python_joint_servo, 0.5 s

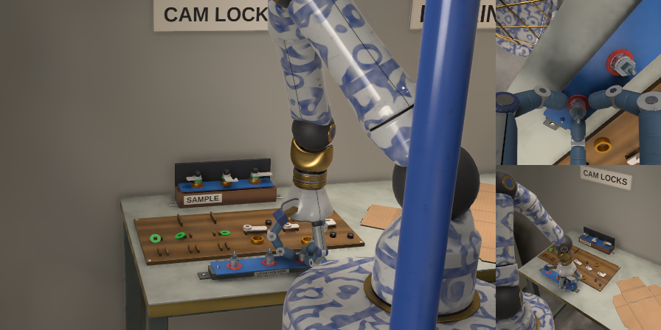R joints -27 38 -42 133 60 29 -54, 392 -59 9, 3 0 -100, 99 -17 3, 27, tips 0 -22 132, 19 10 133, -18 10 133. Torso joints 531. Base. Camera -553 733 621, 77 -54 -33, -56 -83 3
arm.servo_j([-0.468, 0.663, -0.732, 2.318, 1.039, 0.500, -0.949])
arm.gripper.move(0.027)
arm.move_thumb(0.000, -0.022, 0.132)
arm.move_index(0.019, 0.010, 0.133)
arm.move_middle(-0.018, 0.010, 0.133)
torso.move(0.531)
base.move(0.000, 0.000, 0.000)

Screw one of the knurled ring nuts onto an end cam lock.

arm.servo_j([-0.484, 0.603, -0.793, 2.278, 0.875, 0.566, -0.997])
arm.gripper.move(0.034)
arm.move_thumb(0.000, -0.025, 0.132)
arm.move_index(0.022, 0.012, 0.132)
arm.move_middle(-0.021, 0.012, 0.133)
